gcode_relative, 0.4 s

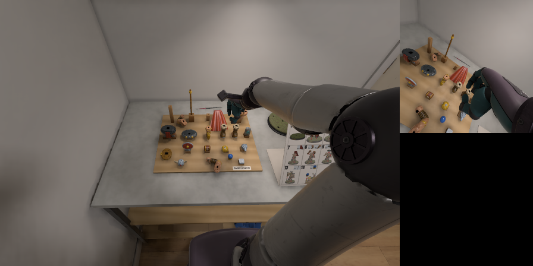R 530 15 211, -1 12 -99, 100 8 0, 7, tips 18 31 106, 18 63 108, 6 43 75, -10 40 66, -22 39 59. Base. Camera 20 151 702, 66 -2 -75, -3 -100 0

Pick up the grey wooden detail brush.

G91 G1 X-0.4 Y-0.2 Z-11.9 A0.0 B0.0 C0.0 S7.0
